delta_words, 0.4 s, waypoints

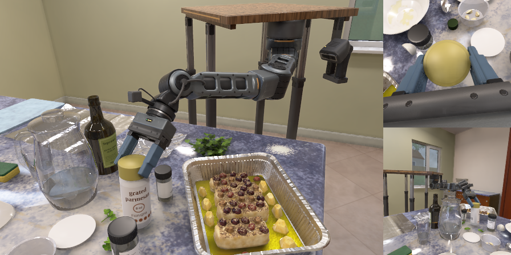R -146 352 544, -44 63 -64, -82 0 57, 66. Camera 528, -2 43 90, 100 4 0

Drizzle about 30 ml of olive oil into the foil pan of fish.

R right 89 up 32 near 11 tipnear 12 ccw 12 tipleft 11 close 6
